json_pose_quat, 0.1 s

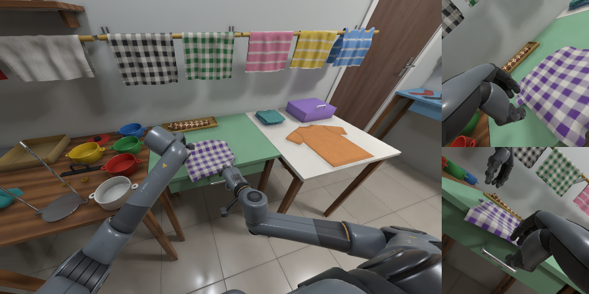R 512 -159 796, 55 5 -83, 83 3 55, 30, tips 16 24 124, 26 70 125, 6 70 125, -13 40 67. L 657 -7 879, 21 -5 -98, -95 22 -21, 31, tips 17 -23 123, 26 -71 124, 6 -71 124, -13 -40 66. Base. Head -17 40. Camera 131 -25 1318, 73 -23 -64, -30 -95 0
{"right": {"position": [0.512, -0.159, 0.796], "rotation": [0.188, 0.661, 0.693, 0.218], "gripper": 0.030, "thumb": [0.016, 0.024, 0.124], "index": [0.026, 0.070, 0.125], "middle": [0.006, 0.070, 0.125], "ring": [-0.013, 0.040, 0.067]}, "left": {"position": [0.657, -0.007, 0.879], "rotation": [0.064, -0.618, 0.779, -0.085], "gripper": 0.031, "thumb": [0.017, -0.023, 0.123], "index": [0.026, -0.071, 0.124], "middle": [0.006, -0.071, 0.124], "ring": [-0.013, -0.040, 0.066]}, "base": [0.000, 0.000, 0.000], "head": [-0.302, 0.699]}

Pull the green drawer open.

{"right": {"position": [0.512, -0.170, 0.798], "rotation": [0.206, 0.676, 0.672, 0.222], "thumb": [0.017, 0.024, 0.124], "index": [0.025, 0.070, 0.125]}, "left": {"thumb": [0.017, -0.024, 0.123], "index": [0.025, -0.070, 0.124], "middle": [0.006, -0.070, 0.124]}}
